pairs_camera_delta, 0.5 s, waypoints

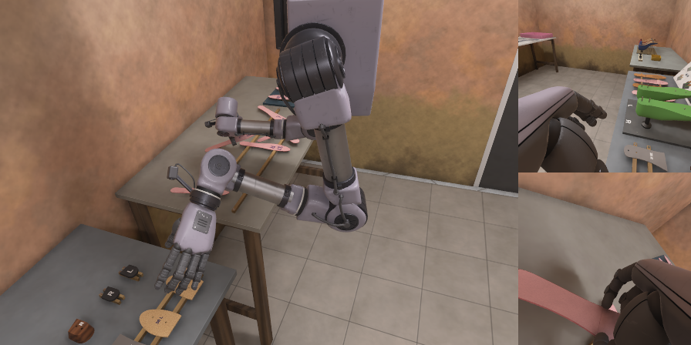R -102 -126 1484, 19 78 59, -12 -58 81, 17, tips 16 24 108, 23 68 109, 5 44 66, -12 42 59, -28 39 53. L -189 186 755, -53 75 39, -13 -53 84, 96, tips 15 12 123, 26 -105 124, 5 -106 125, -16 -106 122, -40 -102 103. Base. Camera 1628, -9 -81 -58

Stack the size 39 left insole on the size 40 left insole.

R: position x=-2 y=-22 z=-4 rotation rx=+2.1 ry=-14.2 rz=-17.4 grip=-2 thumb thumb_x=+0 thumb_y=+2 thumb_z=+0 index index_x=+0 index_y=-3 index_z=-2 middle middle_x=+0 middle_y=+0 middle_z=+0 ring ring_x=+0 ring_y=+0 ring_z=+0 little little_x=+0 little_y=-1 little_z=+1 | L: position x=+0 y=-1 z=+0 rotation rx=+0.3 ry=+0.1 rz=-0.3 | base forward=+0 left=-1 turn_left=+0.0
